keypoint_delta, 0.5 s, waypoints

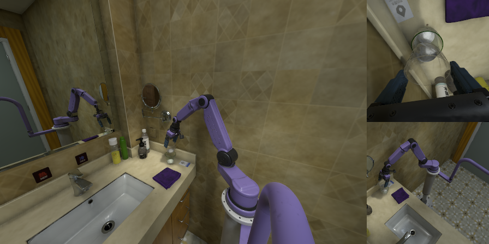R -100 448 831, -27 94 21, -61 0 -79, 85. Camera 620, 0 32 95, 100 0 0

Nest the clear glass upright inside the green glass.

R499516498497499495505500505
